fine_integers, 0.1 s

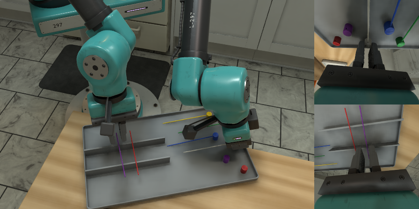R 727 -99 68, 26 -3 -96, -10 -100 0, 14. L 818 167 34, 9 31 -95, -94 35 3, 13. Camera 1149 -158 659, -61 22 -76, 34 94 0
72682,-9923,6777,30977,-1503,4136,1399,81763,16729,3428,-16375,23648,2970,1315

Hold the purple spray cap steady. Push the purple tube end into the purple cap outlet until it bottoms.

72679,-9920,6477,30977,-1502,4136,1399,81787,16826,2827,-16344,23622,2919,0
